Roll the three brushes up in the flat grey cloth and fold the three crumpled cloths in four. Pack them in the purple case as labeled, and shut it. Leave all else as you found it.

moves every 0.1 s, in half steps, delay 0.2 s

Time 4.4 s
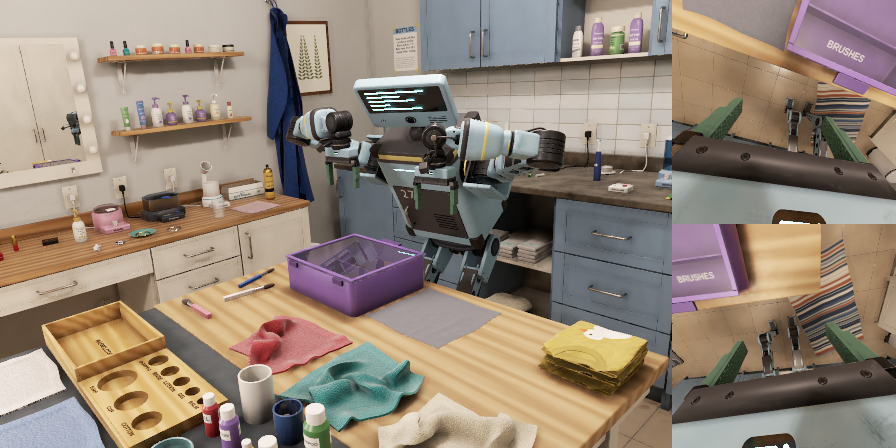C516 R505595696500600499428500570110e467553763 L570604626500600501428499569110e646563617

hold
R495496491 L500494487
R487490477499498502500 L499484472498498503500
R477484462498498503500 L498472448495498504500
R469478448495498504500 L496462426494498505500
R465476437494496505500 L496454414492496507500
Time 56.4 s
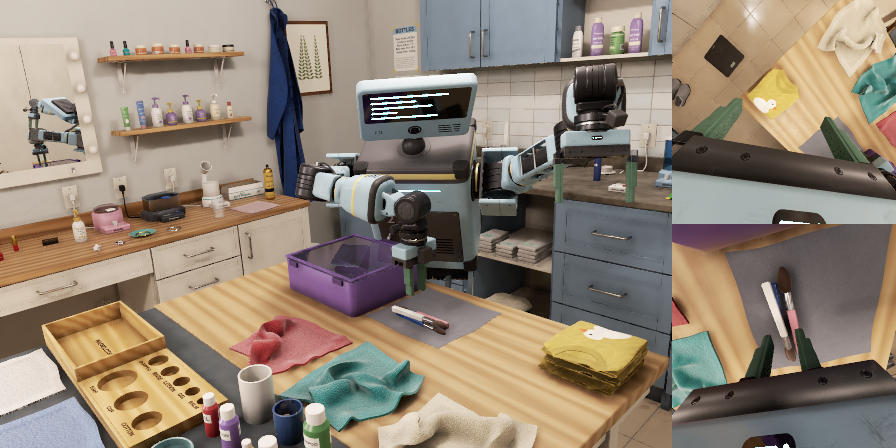C516 R545635557500600499577500564031e484571605 L621569491494597476403500525110e646551570

R465450519
R473460515
R481470511500500500503
R489486507
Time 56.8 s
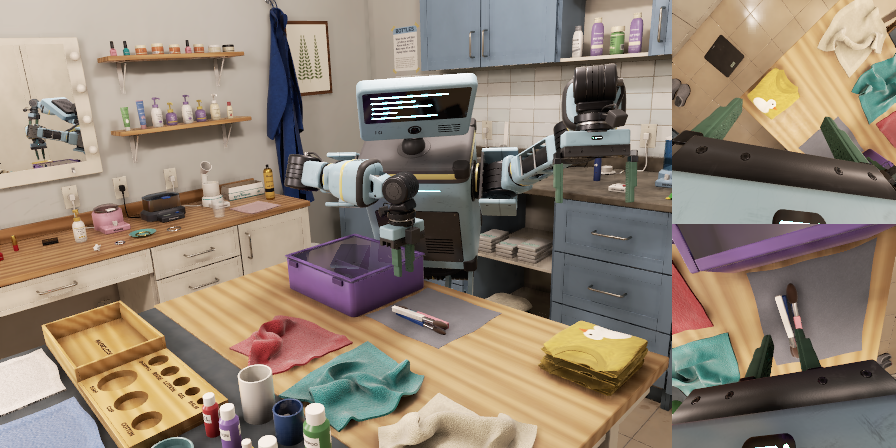C516 R538624561500600500577500564031e477565609 L621569491494597476403500525110e646551570

hold
hold
hold
hold
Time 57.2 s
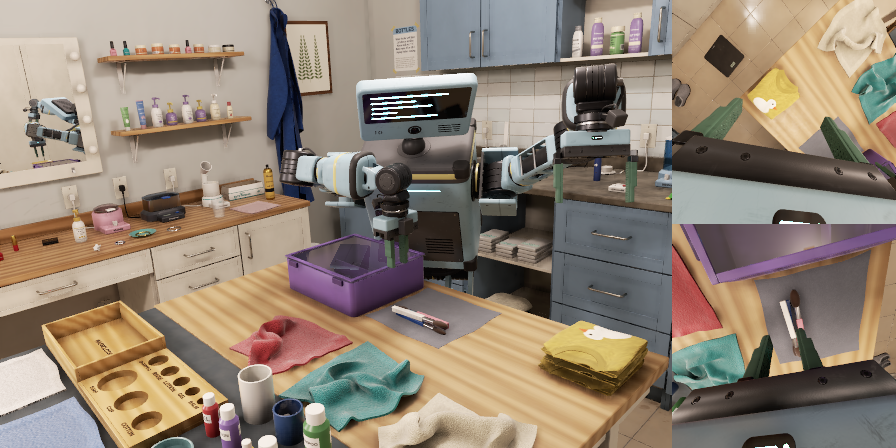C516 R535619563500600499577500564034e474563611 L621569491494597476403500525110e646551570

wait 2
B500503497
B500507494
B500511490
B500515488
B499518485
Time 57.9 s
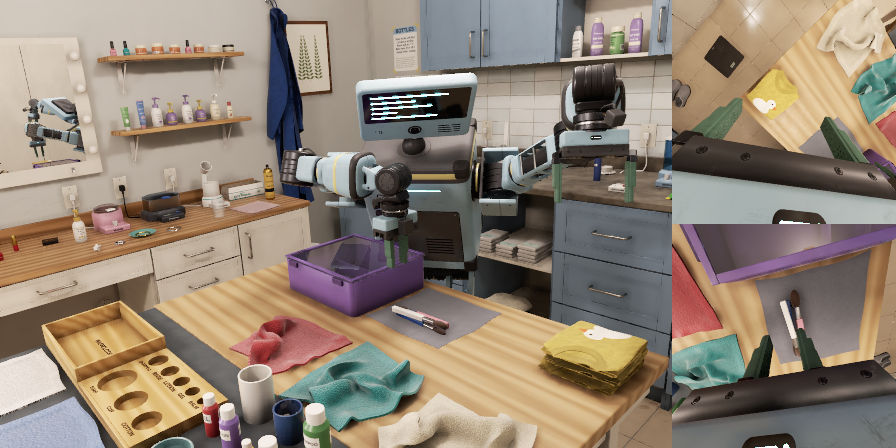C516 R535620563500600499578500563034e475563611 L620569490494597476403500526110e646551569

B499521482
B500524479
B500527477
B500530475
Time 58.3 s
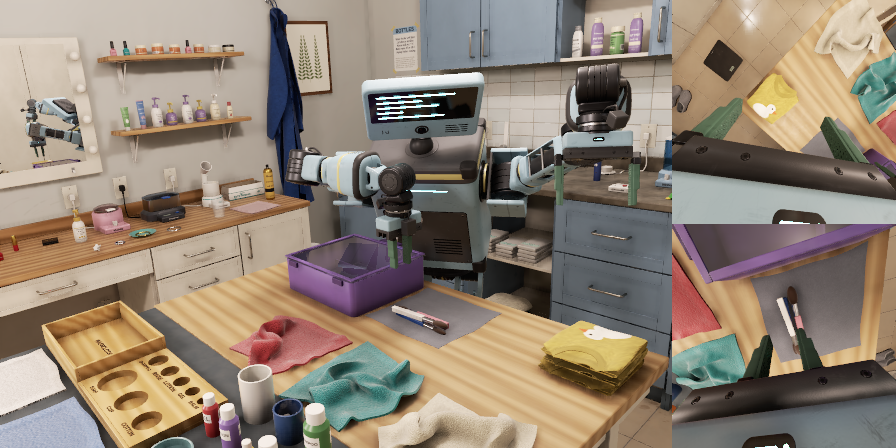C516 R537620562500600499580500560034e479563613 L619569486493597477405500530110e648551563

B500532473
B500534471
B500536469
B500537468
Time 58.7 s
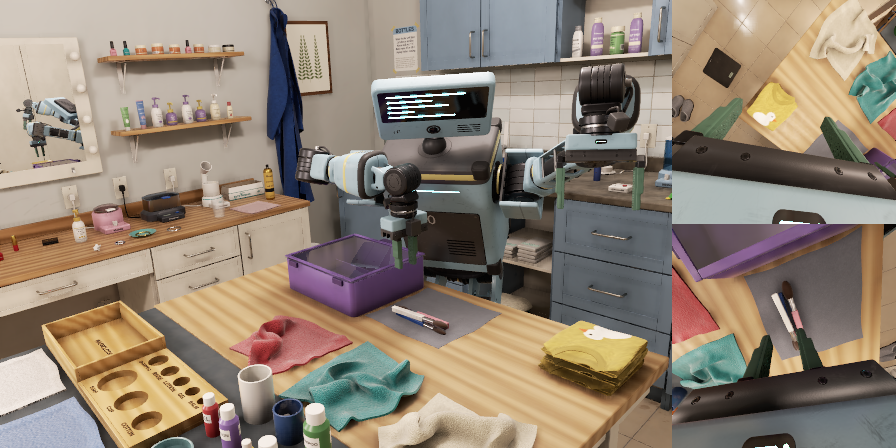C516 R540620560500600499584500554034e486563615 L616569478491597477407500537110e651551553

B500538467
B499539467
B500539466
B500539466
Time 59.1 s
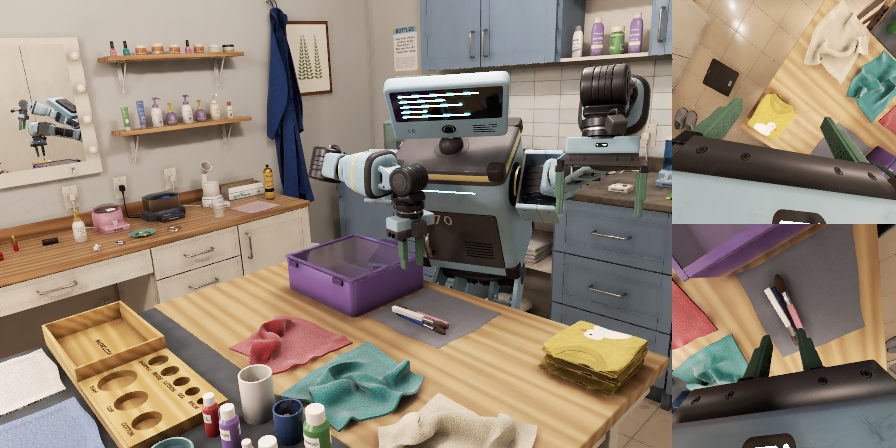C516 R544620558500600499589500545034e495563618 L612569469489597478411500546110e653551540

B500539467
B500538468
B500537469
R500500500 B500535470
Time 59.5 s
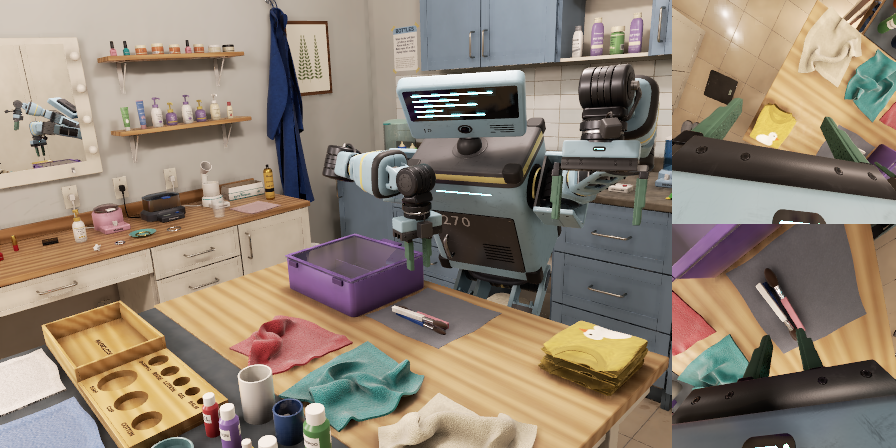C516 R548620555500600499593500536034e505563620 L606569460487597479416500554110e655551526

B500534471
B500532472
B499529474
B499526477
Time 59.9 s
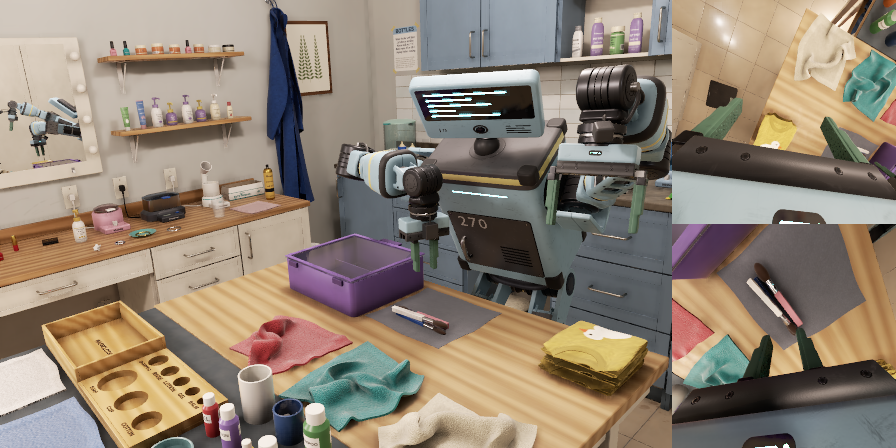C516 R551620552500600499596500527034e514563620 L600569452485597481421500562110e655551514

B500524480
B500521482
B500518485
B500514488
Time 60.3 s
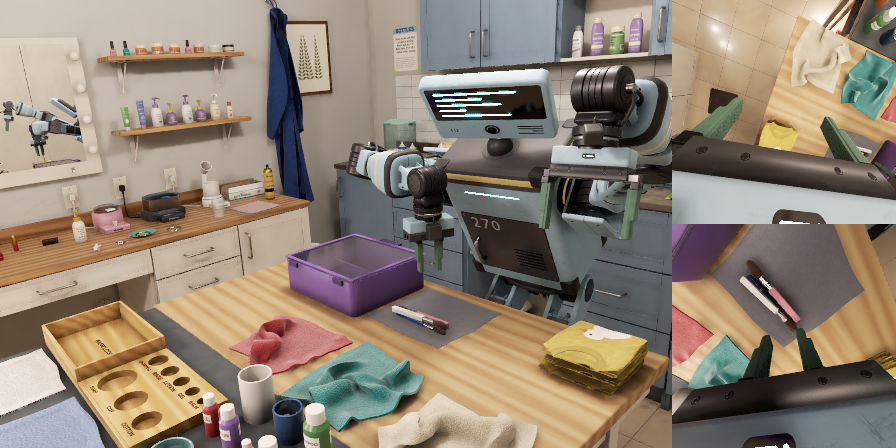C516 R553619550500600499598500520034e521563621 L595569446484597482426500567110e654551504

B500510491
B499506494
B499503498
hold
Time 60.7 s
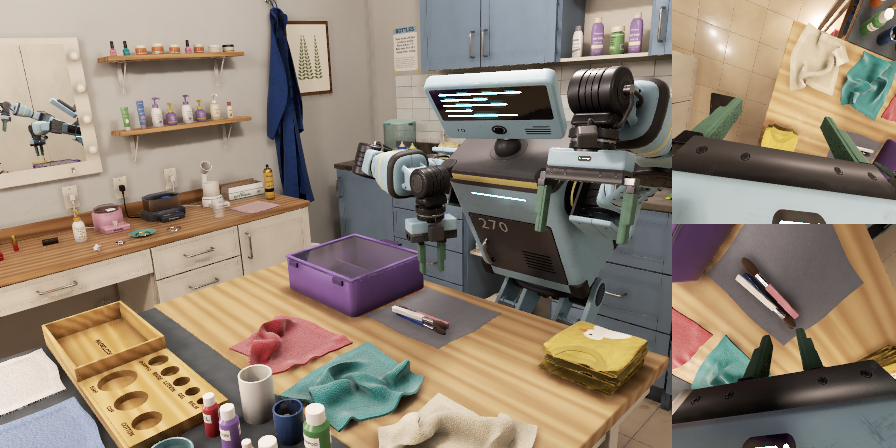C516 R554620548500600500599500517034e525563620 L592569443483597483429500570110e653551499

hold
hold
R496500502500498500500 L494506511500508500497
R491502505500494500500 L489512524500516497492
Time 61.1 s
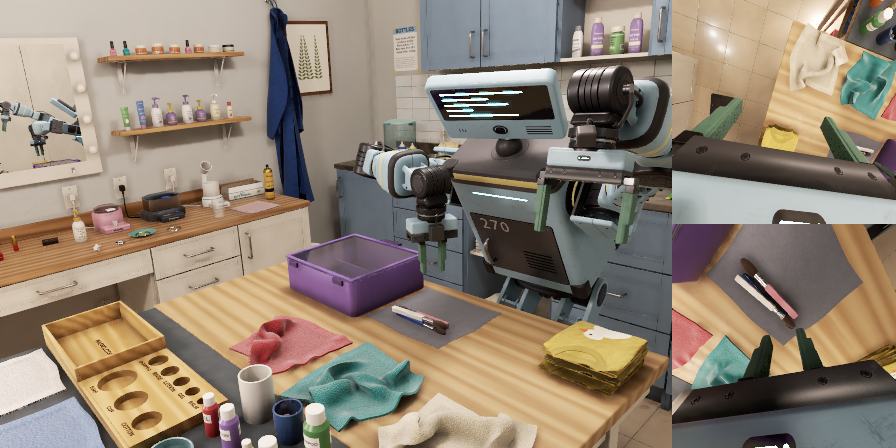C516 R554619548500600499599500516034e526563620 L592569443483597483429500570110e653551498

R485502509500492500500 L482520539499524494500
R481502511500490500500 L475524552499532494495
R480502513500490500500 L474528556499536494500
R483504512500488500500 L474530556502536494495
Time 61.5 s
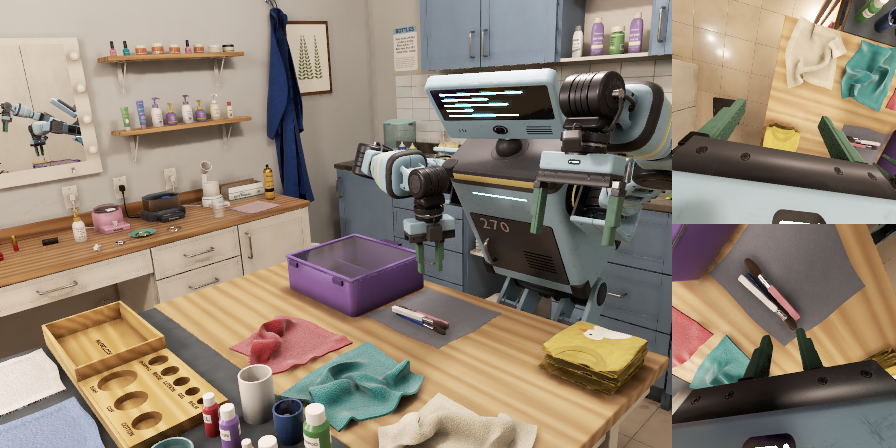C516 R552620549500600499598500520034e525563622 L590572448483597484437502578102e655552497

R481504511500488500500 L474528556502534494500
R480504510500488500497 L476528554499534494494e502504497
R480502513500490500497 L476528554499536494500
R480502513500490500500 L476526554501536493495
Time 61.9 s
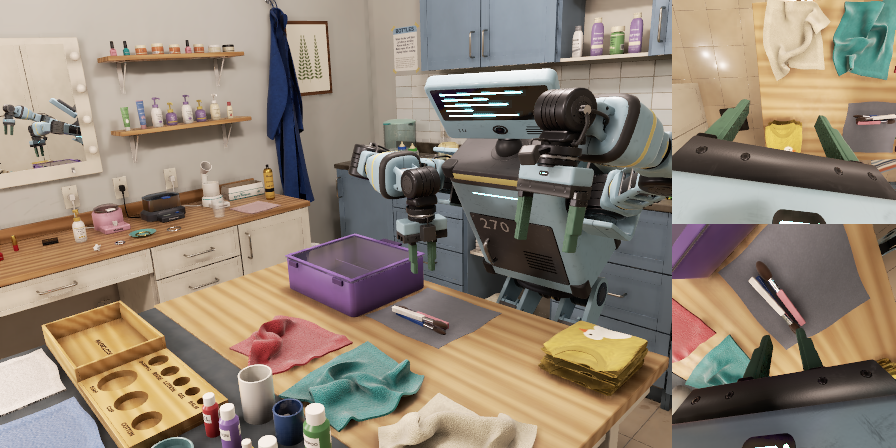C516 R548620552500600499596500528034e522564625 L584578460484598489459504591092e658556495

R481502511500488500500 L474528556501534493500
R480504513500488500500 L474528556499534494495
R480504513500490500500 L476528554501536496500
R481502511500490500500 L476528554502536494494
